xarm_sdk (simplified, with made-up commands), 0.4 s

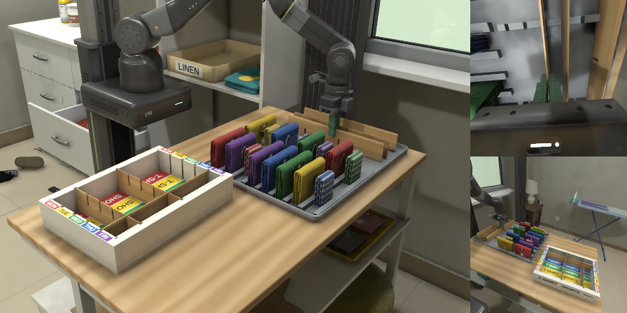R 663 234 54, 0 0 -100, -1 100 0, 3. Base. Camera 1324 -944 638, -59 66 -45, 74 67 1
arm.set_servo_cartesian([662.9, 233.6, 54.4, 180.0, 0.0, -179.4])
arm.set_gripper_position(22)
base.move(0.0, 0.0, 0.0)

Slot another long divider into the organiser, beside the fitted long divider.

arm.set_servo_cartesian([661.8, 229.1, 125.8, 180.0, 0.1, -178.9])
arm.set_gripper_position(0)
base.move(0.0, -0.1, 0.0)
